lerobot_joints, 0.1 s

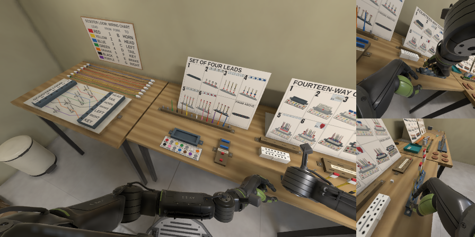R joints 14 73 -52 127 17 -102 170, 334 -439 856, 47 -14 -87, -28 -96 0, 6, tips 15 31 125, 16 62 125, 6 44 74, -10 40 66, -21 39 60. L joints 25 -5 -87 84 -30 -31 135, 270 -324 856, -16 -91 -38, -98 17 -1, 7, tips 15 -31 124, 15 -62 126, 7 -44 74, -10 -41 66, -21 -39 60. Torso joints 461. Base. Head 6 49. Camera 99 5 1427, 66 7 -75, 10 -99 0
{"right_j1.pos": 14.1, "right_j2.pos": 72.7, "right_j3.pos": -51.9, "right_j4.pos": 127.1, "right_j5.pos": 16.5, "right_j6.pos": -101.9, "right_j7.pos": 170.5, "right_grip.pos": 6, "right_thumb_x.pos": 14.8, "right_thumb_y.pos": 31.5, "right_thumb_z.pos": 124.5, "right_index_x.pos": 15.9, "right_index_y.pos": 61.7, "right_index_z.pos": 125.0, "right_middle_x.pos": 6.2, "right_middle_y.pos": 43.6, "right_middle_z.pos": 74.4, "right_ring_x.pos": -9.9, "right_ring_y.pos": 40.0, "right_ring_z.pos": 66.1, "right_little_x.pos": -21.4, "right_little_y.pos": 38.8, "right_little_z.pos": 59.7, "left_j1.pos": 25.2, "left_j2.pos": -5.0, "left_j3.pos": -87.3, "left_j4.pos": 83.7, "left_j5.pos": -29.9, "left_j6.pos": -31.2, "left_j7.pos": 134.6, "left_grip.pos": 8, "left_thumb_x.pos": 15.2, "left_thumb_y.pos": -30.9, "left_thumb_z.pos": 124.4, "left_index_x.pos": 15.3, "left_index_y.pos": -62.5, "left_index_z.pos": 125.7, "left_middle_x.pos": 6.6, "left_middle_y.pos": -43.7, "left_middle_z.pos": 74.0, "left_ring_x.pos": -9.6, "left_ring_y.pos": -40.7, "left_ring_z.pos": 66.2, "left_little_x.pos": -21.3, "left_little_y.pos": -38.7, "left_little_z.pos": 59.6, "t1.pos": 461.0, "forward.pos": 0.0, "left.pos": 0.0, "turn_left.pos": 0.0, "pan.pos": 6.0, "tilt.pos": 48.7}

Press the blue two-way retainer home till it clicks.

{"right_j1.pos": 13.6, "right_j2.pos": 72.9, "right_j3.pos": -52.0, "right_j4.pos": 126.5, "right_j5.pos": 16.2, "right_j6.pos": -101.0, "right_j7.pos": 170.8, "right_grip.pos": 7, "right_thumb_x.pos": 14.7, "right_thumb_y.pos": 31.5, "right_thumb_z.pos": 124.1, "right_index_x.pos": 15.8, "right_index_y.pos": 62.2, "right_index_z.pos": 125.1, "right_middle_x.pos": 6.2, "right_middle_y.pos": 43.7, "right_middle_z.pos": 74.7, "right_ring_x.pos": -10.2, "right_ring_y.pos": 40.0, "right_ring_z.pos": 66.5, "right_little_x.pos": -21.1, "right_little_y.pos": 38.8, "right_little_z.pos": 60.0, "left_j1.pos": 25.2, "left_j2.pos": -5.1, "left_j3.pos": -87.3, "left_j4.pos": 83.7, "left_j5.pos": -29.9, "left_j6.pos": -31.2, "left_j7.pos": 134.6, "left_grip.pos": 7, "left_thumb_x.pos": 15.3, "left_thumb_y.pos": -30.8, "left_thumb_z.pos": 124.5, "left_index_x.pos": 15.2, "left_index_y.pos": -63.0, "left_index_z.pos": 125.3, "left_middle_x.pos": 6.6, "left_middle_y.pos": -43.7, "left_middle_z.pos": 74.1, "left_ring_x.pos": -9.6, "left_ring_y.pos": -40.7, "left_ring_z.pos": 66.2, "left_little_x.pos": -21.6, "left_little_y.pos": -39.2, "left_little_z.pos": 58.7, "t1.pos": 460.9, "forward.pos": 0.0, "left.pos": 0.0, "turn_left.pos": 0.0, "pan.pos": 6.0, "tilt.pos": 48.7}
